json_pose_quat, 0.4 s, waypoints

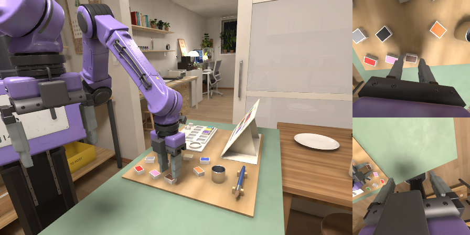R 489 -15 230, 0 0 -100, 0 -100 0, 94. L 492 238 48, 0 0 -100, 100 2 0, 40. Base. Camera 846 -93 371, -66 69 -31, 73 68 -5
{"right": {"position": [0.489, -0.015, 0.230], "rotation": [0.000, 1.000, -0.001, 0.000], "gripper": 0.094}, "left": {"position": [0.492, 0.238, 0.048], "rotation": [0.001, -0.698, -0.716, -0.002], "gripper": 0.040}, "base": [0.000, 0.000, 0.000]}

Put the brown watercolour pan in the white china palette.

{"left": {"position": [0.492, 0.238, 0.031]}}
